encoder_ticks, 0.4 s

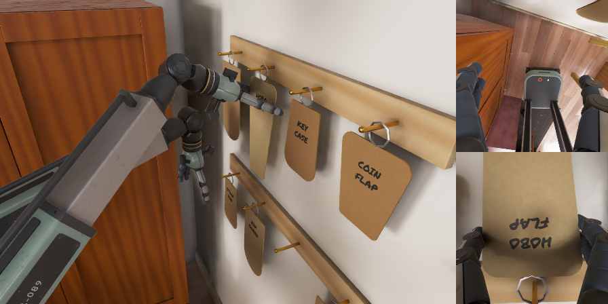R joints -21 121 238 -34 -65 -59, 792 -21 1434, 88 -20 -42, 22 98 0, 118, tips 0 -73 146, 12 62 147, -12 62 147. L joints 0 104 231 0 -104 90, 683 170 1103, 0 0 -100, 0 -100 0, 126, tips 0 75 145, 12 -74 147, -12 -74 147. Torso joints 684. Camera 257 -611 1721, 51 71 -48, 81 -58 0
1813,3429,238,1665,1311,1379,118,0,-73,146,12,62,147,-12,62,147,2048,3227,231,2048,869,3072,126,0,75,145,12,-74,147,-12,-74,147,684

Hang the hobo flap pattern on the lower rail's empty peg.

1791,3453,225,1653,1283,1381,103,0,-57,151,12,50,149,-12,51,148,2048,3227,231,2048,869,3072,126,0,75,145,12,-74,147,-12,-74,147,684
